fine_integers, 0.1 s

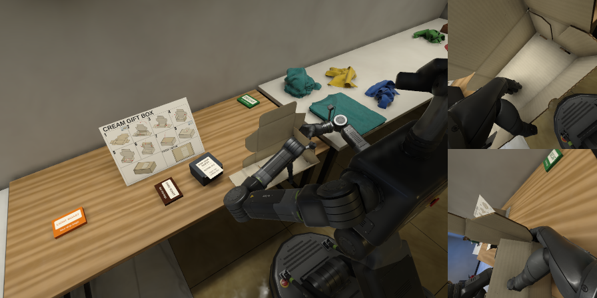R 459 -118 99, -19 98 -7, 92 15 -36, 96, tips 15 -10 123, 21 106 124, 4 107 125, -12 106 121, -28 104 102. L 344 53 36, -33 7 -94, -93 17 34, 92, tips 17 2 124, 21 -106 124, 4 -105 125, -12 -106 122, -28 -104 102. Base. Camera -121 620 943, 61 -34 -72, -52 -85 -4
45888,-11830,9935,-13005,-10850,-7644,9600,1452,-977,12260,2131,10563,12398,375,10651,12511,-1240,10615,12130,-2824,10439,10225,34428,5348,3632,18525,-22330,-3924,9203,1689,167,12432,2094,-10572,12408,380,-10501,12494,-1245,-10646,12188,-2799,-10401,10243,0,0,0

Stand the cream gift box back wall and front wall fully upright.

45872,-11559,9781,-12958,-10775,-7567,9600,1393,-811,12296,2134,10542,12405,350,10586,12507,-1192,10278,12226,-2889,10187,10402,34416,5423,2596,18272,-22106,-4280,7128,1970,-3297,12459,2085,-10594,12464,507,-12896,11898,-1239,-10643,12191,-2744,-10392,10261,-2,12,0
